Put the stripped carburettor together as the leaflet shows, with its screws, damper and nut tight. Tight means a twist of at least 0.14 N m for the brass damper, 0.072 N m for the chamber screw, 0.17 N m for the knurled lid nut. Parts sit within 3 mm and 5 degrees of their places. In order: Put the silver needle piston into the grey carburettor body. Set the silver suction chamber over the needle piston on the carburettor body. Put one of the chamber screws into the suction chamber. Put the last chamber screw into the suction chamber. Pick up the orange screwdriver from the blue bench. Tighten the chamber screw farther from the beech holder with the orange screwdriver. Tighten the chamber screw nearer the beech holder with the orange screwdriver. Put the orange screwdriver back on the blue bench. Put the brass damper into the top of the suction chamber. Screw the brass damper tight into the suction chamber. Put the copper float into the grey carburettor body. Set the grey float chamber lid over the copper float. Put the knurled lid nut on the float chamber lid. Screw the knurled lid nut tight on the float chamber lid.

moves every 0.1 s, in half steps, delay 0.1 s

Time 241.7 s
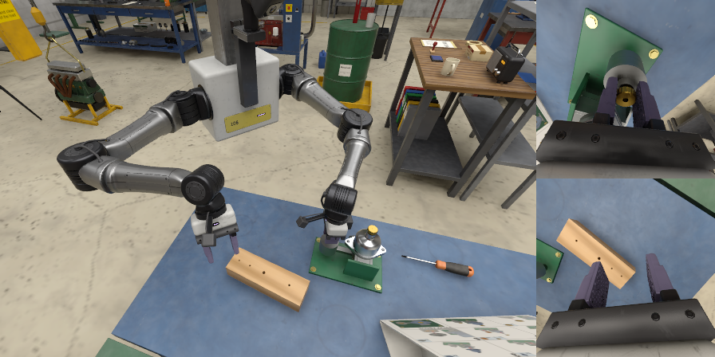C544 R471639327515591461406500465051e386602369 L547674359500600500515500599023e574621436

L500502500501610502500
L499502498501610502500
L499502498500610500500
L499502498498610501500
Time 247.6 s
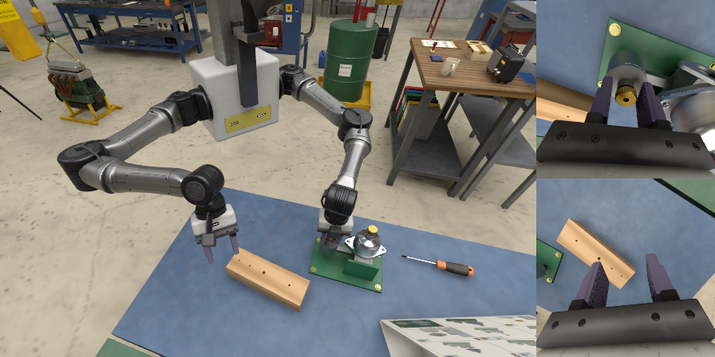C544 R471639327515591461406500465051e386602369 L547674359500600500598500482033e574620435

L500500500500410500500
L500500500500392500500
L500500500499390498500
L500500500499390498500
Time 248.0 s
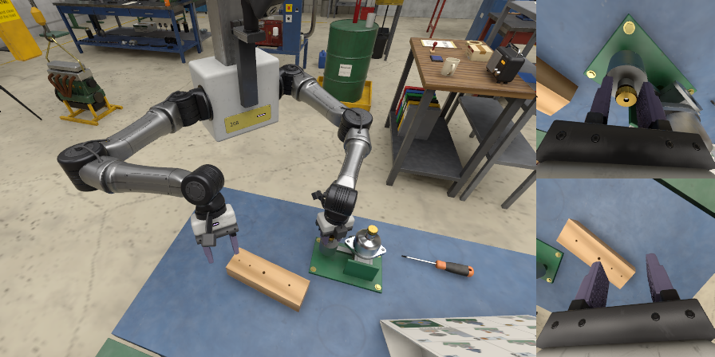C544 R471639327515591461406500465051e386602369 L547674359500600500595500533033e574620436

L500500500500390500500
L502500499500390500500
L502500499500392500500
L500500500500392500500e499514503
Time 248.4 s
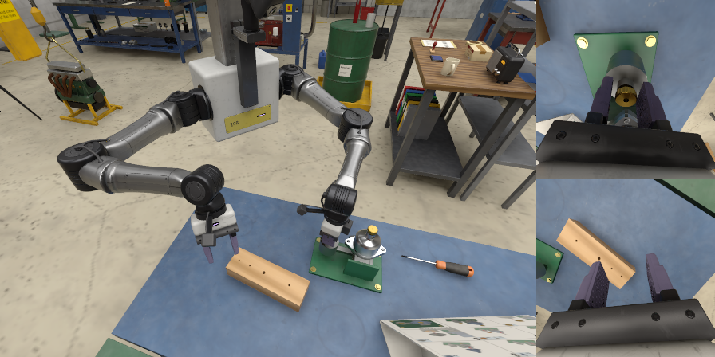C544 R471639327515591461406500465051e386602369 L547674359500600500541500591033e574621436

L498502501500390500500
L498502501500390500500
L500500500500390500500
L502500499500392500500
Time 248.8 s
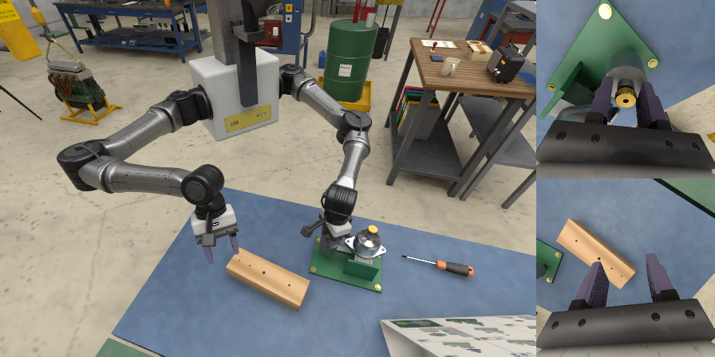C544 R471639327515591461406500465051e386602369 L547674359500600500463500593033e574623436

L500500500500392500500
L498500501500390500500
L500500500502398499482
L500500500502434499500
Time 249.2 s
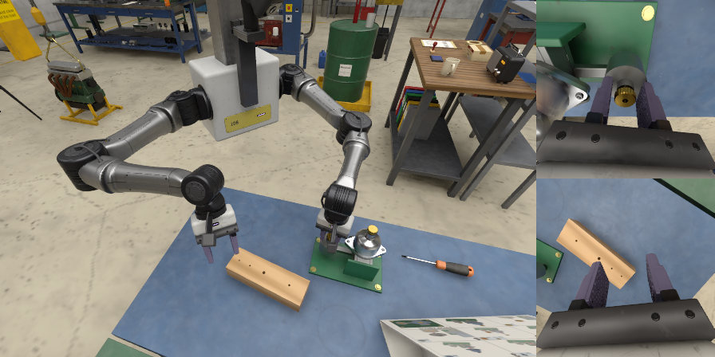C544 R471639327515591461406500465051e386602369 L547674359500600500407500538033e574624436

L500500500
hold
L500500500500508500500
L500500500500546500500
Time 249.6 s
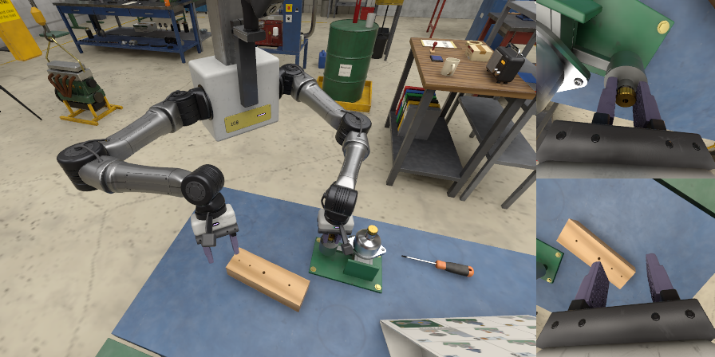C544 R471639327515591461406500465051e386602369 L547674359500600500400500509024e573624436

L500500500500586500500
L500500500500606500500
L500500500498608501500
L500500500498610501500
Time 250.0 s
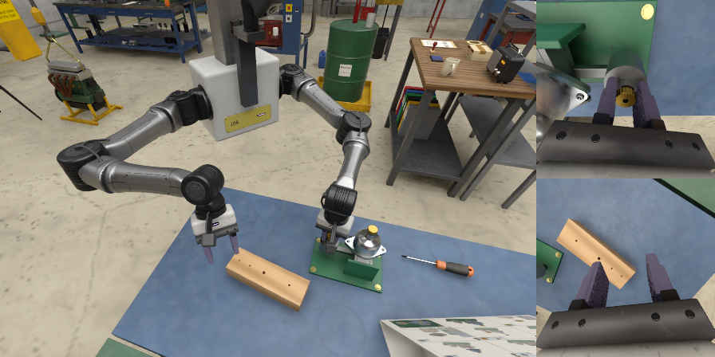C544 R471639327515591461406500465051e386602369 L547674359500600500418500558024e574623436

L500500500500610500500
L500500500500610500500
L502500499500608500500
L502500499500608500500
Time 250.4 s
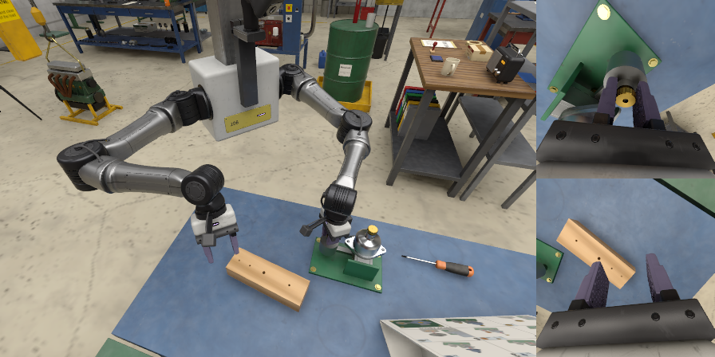C544 R471639327515591461406500465051e386602369 L547674359500600500485500599024e574622436

L502500499500610500500
L502500499500610500500
L501500497500610500500
L501500497500610500500
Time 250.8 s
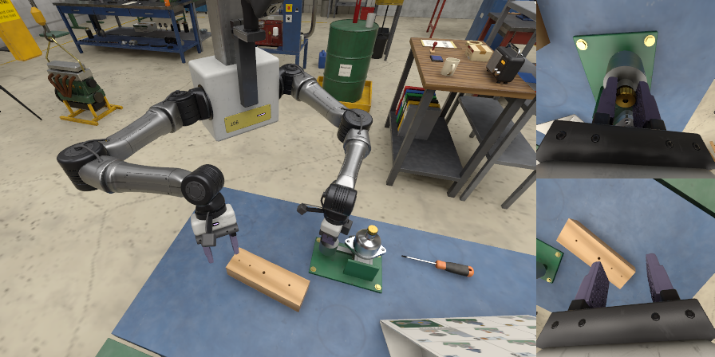C544 R471639327515591461406500465051e386602369 L547674359500600500561500579024e574621436

L501500497500608500500
L501500497500608500500
L501500497500602500510
L501500497500566500500
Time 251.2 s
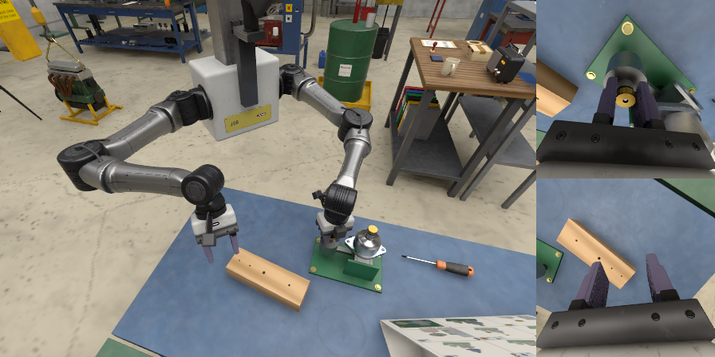C544 R471639327515591461406500465051e386602369 L547674359500600500599500511024e574620436

L499500498500526500500
hold
hold
hold
